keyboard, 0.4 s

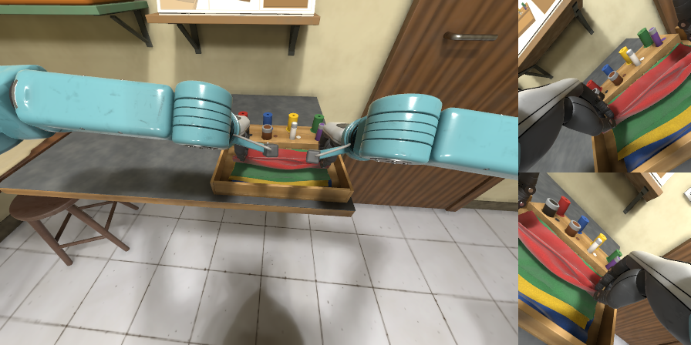R 156 288 318, 2 98 19, 8 -19 98, 0, tips 16 40 124, 21 53 125, 4 52 124. L -41 282 335, 1 98 19, -8 19 -98, 0, tips 16 -40 124, 21 -54 125, 5 -53 124. Base. Head 4 46. Camera 352, 0 72 69, 100 0 0

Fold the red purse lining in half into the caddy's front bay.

R> a1 f8 s14 k2 L> a2 f11 s14 k2
